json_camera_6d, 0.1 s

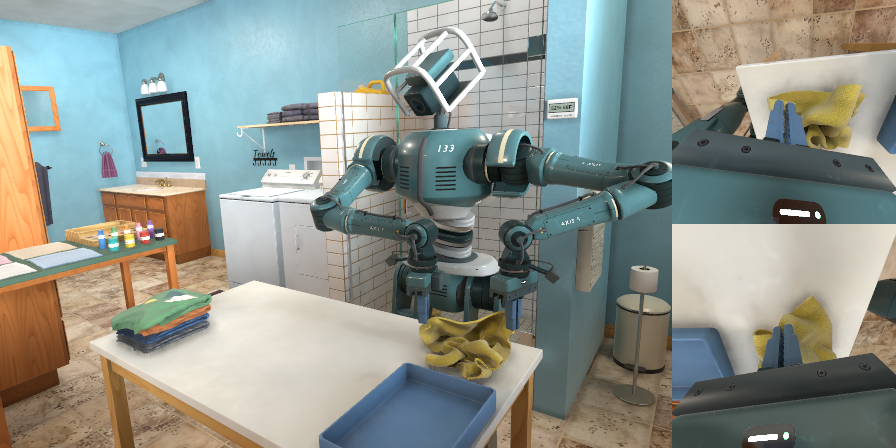R 212 226 1101, 6 98 19, 44 -20 87, 3. L 407 229 1047, 5 98 20, -84 15 -53, 4. Base. Camera 1382, -5 -98 -20
{"right": {"position": [0.212, 0.226, 1.101], "rotation": [-0.895, -0.033, 0.445, 0.442, -0.200, 0.874], "gripper": 0.003}, "left": {"position": [0.407, 0.229, 1.047], "rotation": [0.546, 0.140, -0.826, -0.836, 0.153, -0.527], "gripper": 0.004}, "base": [0.000, 0.000, 0.000]}

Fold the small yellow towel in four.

{"right": {"position": [0.212, 0.226, 1.101], "rotation": [-0.895, -0.033, 0.444, 0.441, -0.200, 0.875], "gripper": 0.006}, "left": {"position": [0.407, 0.230, 1.047], "rotation": [0.546, 0.140, -0.826, -0.836, 0.153, -0.526], "gripper": 0.006}, "base": [0.000, 0.000, 0.000]}
